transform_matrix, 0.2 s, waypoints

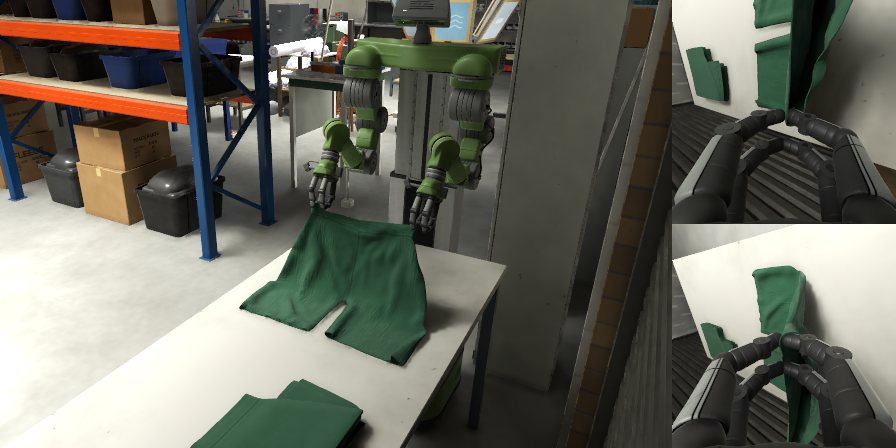R 439 -154 1032, 52 6 -85, -85 -3 -52, 0, tips 19 -8 144, 18 5 143, -18 4 142, -18 -5 142. L 432 195 1033, 52 -3 -85, -85 0 -52, 0, tips 19 9 144, 18 -6 143, -18 -5 142, -18 4 142. Base. Camera 1835 730 1702, -79 -46 -41, -51 86 1
right matrix: 0.059 -0.853 0.519 0.439 -0.998 -0.031 0.063 -0.154 -0.038 -0.522 -0.852 1.032; gripper: 0.000; thumb: 0.019 -0.008 0.144; index: 0.018 0.005 0.143; middle: -0.018 0.004 0.142; ring: -0.018 -0.005 0.142
left matrix: -0.015 -0.853 0.522 0.432 -0.999 -0.002 -0.032 0.195 0.028 -0.523 -0.852 1.033; gripper: 0.000; thumb: 0.019 0.009 0.144; index: 0.018 -0.006 0.143; middle: -0.018 -0.005 0.142; ring: -0.018 0.004 0.142
base: 0.000 0.000 0.000

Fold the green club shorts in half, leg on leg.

right matrix: 0.058 -0.871 0.488 0.418 -0.998 -0.031 0.063 -0.154 -0.040 -0.490 -0.871 1.012; thumb: 0.019 0.016 0.129; index: 0.018 -0.027 0.121; middle: -0.018 -0.026 0.122; ring: -0.018 0.025 0.122
left matrix: -0.014 -0.871 0.491 0.412 -0.999 -0.002 -0.032 0.194 0.029 -0.491 -0.871 1.012; thumb: 0.018 -0.014 0.130; index: 0.018 0.025 0.122; middle: -0.018 0.024 0.123; ring: -0.018 -0.026 0.121
